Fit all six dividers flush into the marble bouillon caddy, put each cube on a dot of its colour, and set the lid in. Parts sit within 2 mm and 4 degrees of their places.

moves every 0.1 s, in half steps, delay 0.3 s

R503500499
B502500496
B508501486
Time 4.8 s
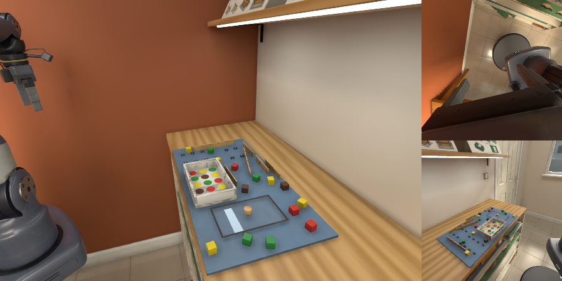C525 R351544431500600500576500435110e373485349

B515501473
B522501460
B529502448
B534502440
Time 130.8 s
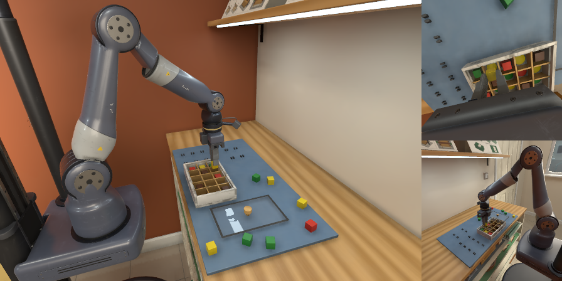C525 R496607435500600500527500404021e442492400

R501508498
hold
R498500499
hold
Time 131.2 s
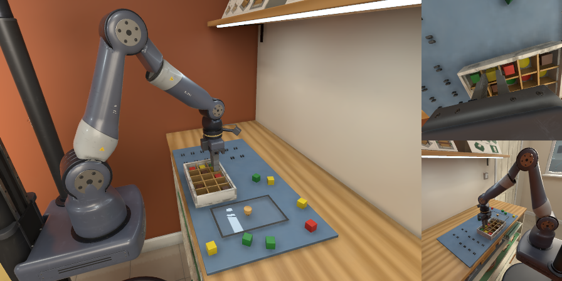C525 R497612435500600500527500404021e446494402

hold
R499500497500500500510
hold
hold
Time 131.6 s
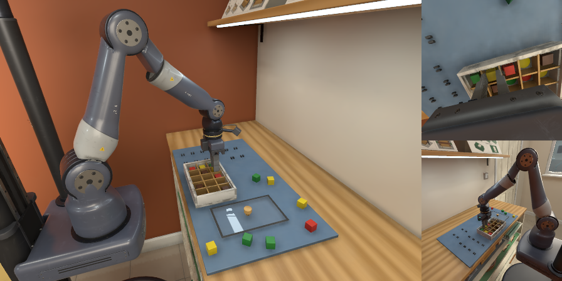C525 R497613436501600500527500404021e446494402

hold
R501496498
R503478497500502500500
R512460496
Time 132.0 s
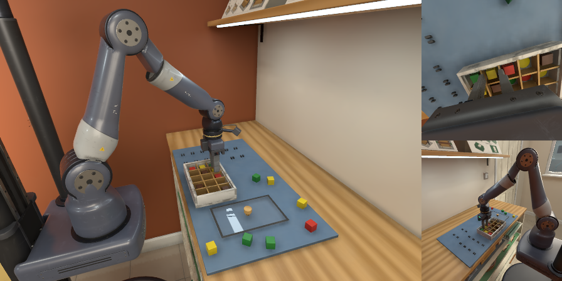C525 R496613435500600500527500404031e446494402

R545470486500508500500
R581488475500514500500
R598500469500516500500
R600500469500518500500
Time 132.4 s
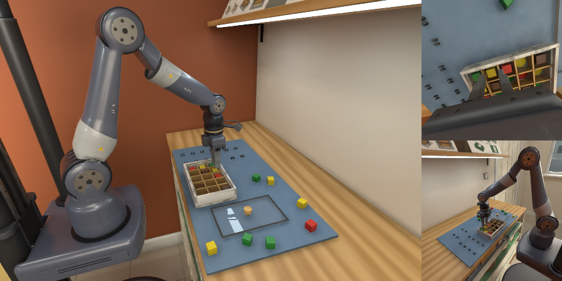C525 R499607435501600500525500403031e444493400

R597500470500518500500
R595500470500516500500
R588502472501514498500
R581504473499514497500
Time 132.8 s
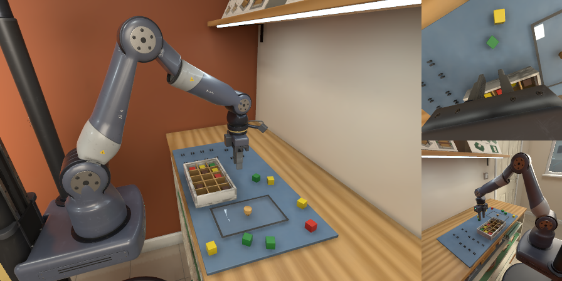C525 R520607429500600500513500401031e455498400

R567508479498512499500
R550514484500510500500
R532516488
R517516493501502498500
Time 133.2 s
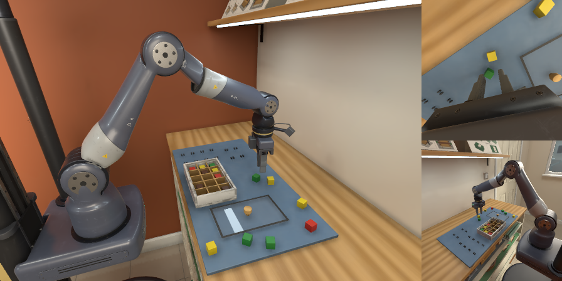C525 R539608423500600500502500400031e468507399

R505510498
hold
hold
hold
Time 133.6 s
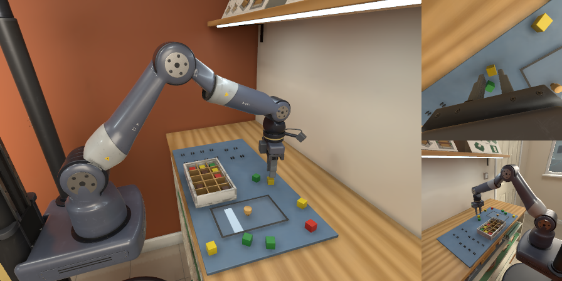C525 R546612421500600500498500400031e474512399

hold
hold
hold
R496498499
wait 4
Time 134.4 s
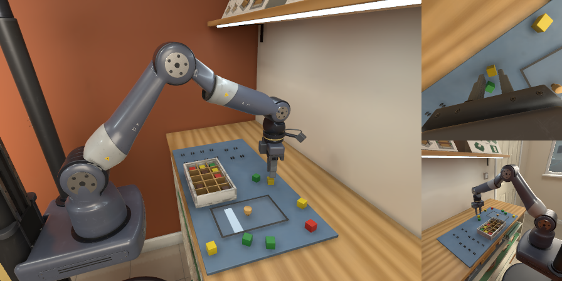C525 R545612421500600500498500400031e474512399

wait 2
R498514499
R498528499
R498526499
R498514499
R498504499
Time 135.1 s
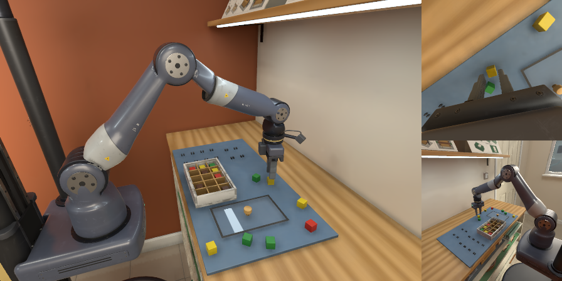C525 R545614421500600500498500400031e475513399

hold
hold
R498498499500500500489
hold
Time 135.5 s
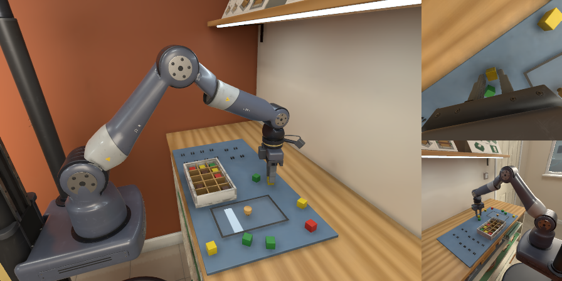C525 R545617421500600500498500400031e476514399

hold
hold
R497486497
R494464498500498500500
R478446497500496500500
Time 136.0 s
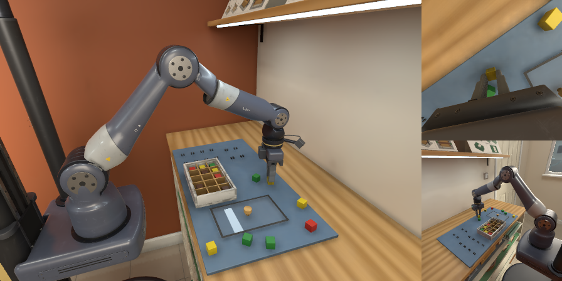C525 R545617421500600500498500400022e476514399

R453438494500492500500
R431448491500488500500
R415466489500484500500
R409484487500482500500
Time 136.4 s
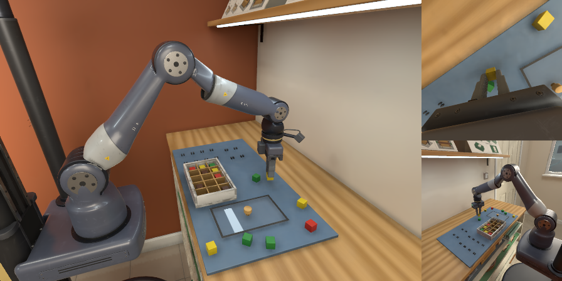C525 R543610421500600500500500400021e472511398

R407494487500482500500
R411498488500484500500
R419500491500486500500
R429502490499488502500
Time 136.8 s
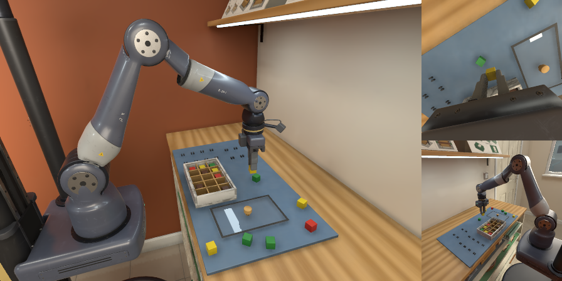C525 R526603419500600500511500401021e458499395

R444504491499490502500
R458506494500492500500
R472508496500494500500
R484508497
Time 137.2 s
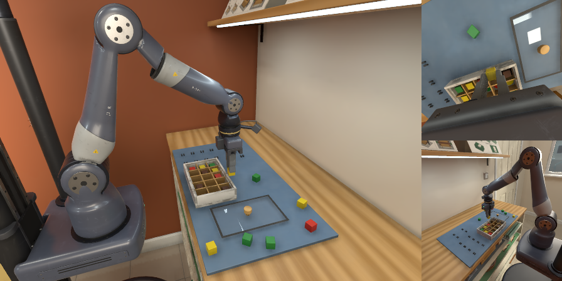C525 R508603417501600500522500402021e446492393

hold
hold
hold
hold
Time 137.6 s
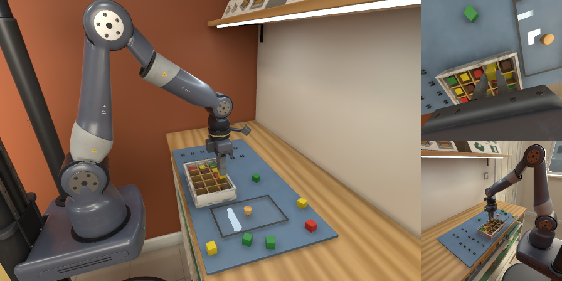C525 R502605416501600500526499403021e442491392

hold
R501500498
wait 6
R498516499
R498532499502498501500
R500532500
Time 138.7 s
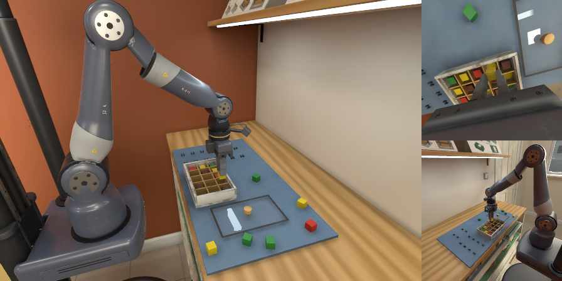C525 R502605416501600500526500403021e442491392

R498524499
R498516499
R498508499
hold
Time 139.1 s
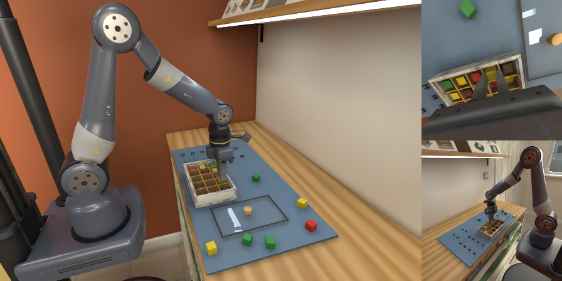C525 R502611416500600500527500404021e445492393

R499500497
hold
hold
R500500500500500500510
hold
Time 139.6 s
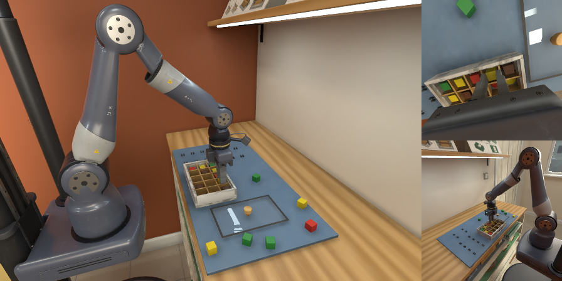C525 R502612416500600500527500404021e447493394

hold
hold
R499496497
R501476496
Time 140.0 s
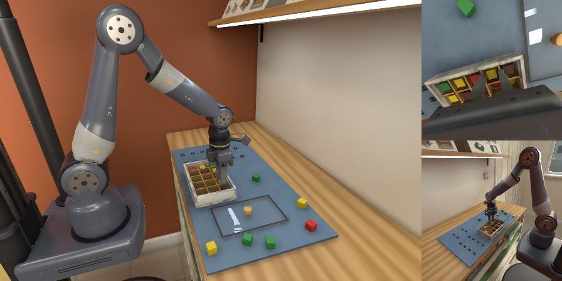C525 R502613416500600500527500404031e447493394

R510460489500498500500
R537470466500496500500
R567488443500492500500
R581498431500490500500
R582500429500490500500
